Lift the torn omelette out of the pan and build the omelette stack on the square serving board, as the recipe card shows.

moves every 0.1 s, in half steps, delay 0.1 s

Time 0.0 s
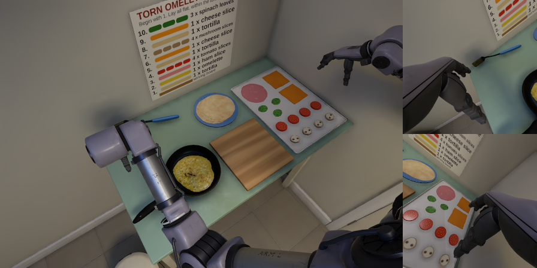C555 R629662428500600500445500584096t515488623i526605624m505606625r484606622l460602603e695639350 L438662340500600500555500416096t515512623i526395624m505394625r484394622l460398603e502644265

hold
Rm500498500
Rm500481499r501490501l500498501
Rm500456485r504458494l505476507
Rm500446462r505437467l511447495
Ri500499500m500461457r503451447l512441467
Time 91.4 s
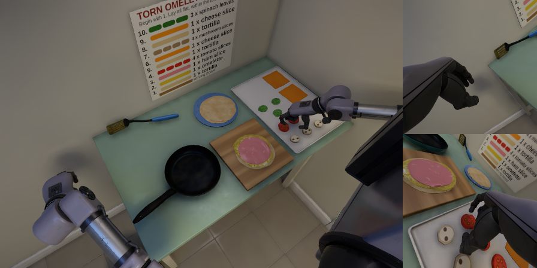C555 R598710401500600494411502545032t515514611i524579612m505544574r489540566l473538559e677629346 L400682320481595526545532416032t515477625i523430625m505430626r487430622l467429609e486652245

hold
hold
hold
R493516514
R485532526
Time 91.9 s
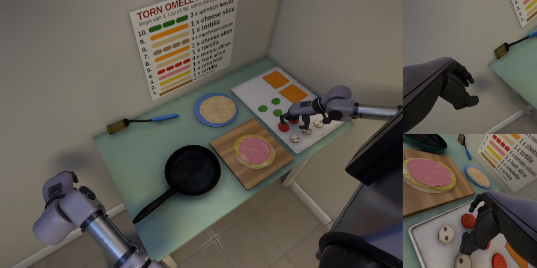C555 R598710401500600494411502545032t515514611i524579612m505544574r489540566l473538559e678629346 L400682320481595526545532416032t515477625i523430625m505430626r487430622l467429609e486652245

R478540531
R481542528
R488536518
R492528508
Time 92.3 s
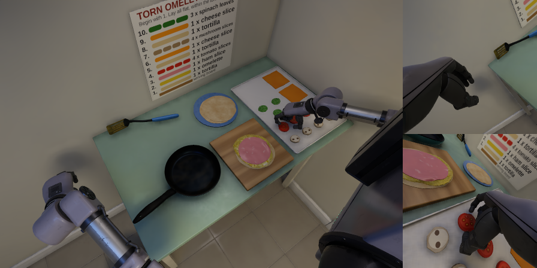C555 R595718407500600494411502545032t515514611i524579612m505544574r489540566l473538559e668641343 L400682320481595526545532416032t515477625i523430625m505430626r487430622l467429609e486652245

R496520502
R500514500
R502510499500500500500
hold
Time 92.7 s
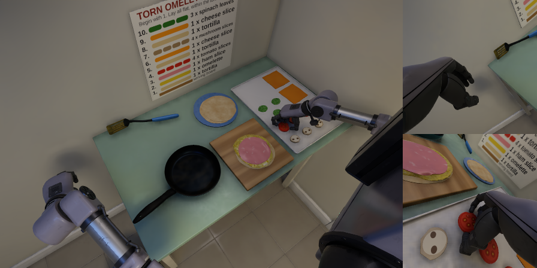C555 R594722408499600494411502545032t515514610i524578610m505544574r489540566l473538559e664645342 L400682320481595526545532416032t515477625i523430625m505430626r487430622l467429609e486652245

Ri500502502
hold
Rt500502499i500499500
R504512498t500506498i500496499
R504516498t500508499i499493498m500500499r500500499l500500499
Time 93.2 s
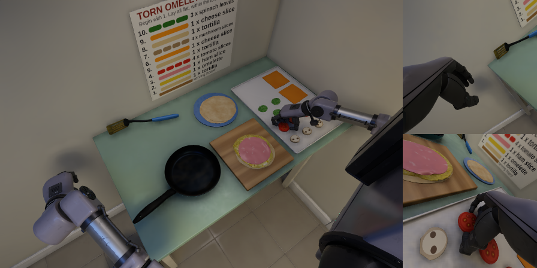C555 R593722408499600495411501545030t515515609i524577609m505544574r489540566l473538559e664645342 L400682320481595526545532416032t515477625i523430625m505430626r487430622l467429609e486652245

Rt501516496i499486495m500500497r500500497l500500497
Rt501521495i498481493
Rt501518497i499485496m500500497r500500497l500500498
Rt501512499i499491499m500500497r500500497l500500498
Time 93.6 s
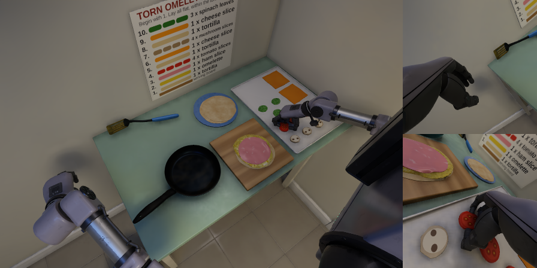C555 R594723408500600494411502545019t515522606i523568606m505544571r489540563l473538557e663645342 L400682320481595526545532416032t515477625i523430625m505430626r487430622l467429609e486652245

Rt501507500i500495500m500500497l500500498
Rt501505500i500497500m500500497r500500497l500500498
Rt501504500i500498500m500500497l500501498
Rt500503500i500498501m500500497r500501497l500501498
